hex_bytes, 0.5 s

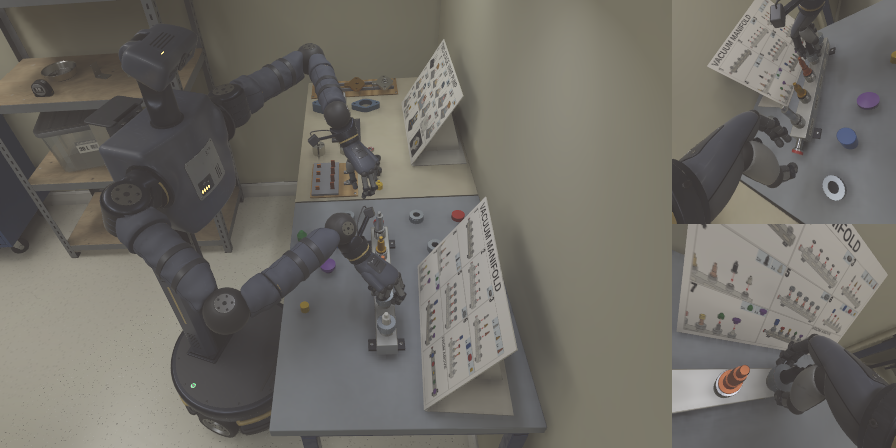R 56 976 752, 1 100 1, 85 0 -53, 36, tips 7 22 123, 25 70 125, 7 74 126, -10 41 58, -21 40 52. L 10 909 1078, 0 100 0, -64 0 77, 32, tips 15 -23 124, 24 -70 126, 7 -70 125, -10 -40 66, -22 -39 60. Base. Camera 1062, -5 69 72, 100 7 0

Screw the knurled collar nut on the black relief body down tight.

7F88067FA804804C17CA18308067FE8008008007F97F37ED7F58147ED800800800800800800800800800A9F800800800800800800800800800800800800800800800800800800
